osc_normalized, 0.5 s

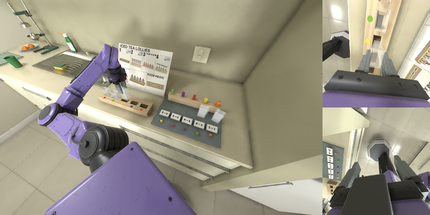R 327 -232 320, 0 0 -100, -57 -82 0, 94. L 281 587 134, 1 -1 -100, 91 41 0, 31. Head 46 50. Camera 102 56 567, 44 47 -77, 72 -69 0

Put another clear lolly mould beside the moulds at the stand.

[0.000, -0.001, 0.000, 0.000, 0.000, 0.000, -1.00, -0.005, 0.006, -0.018, 0.000, 0.000, 0.000, 0.42, 0.000, 0.000]
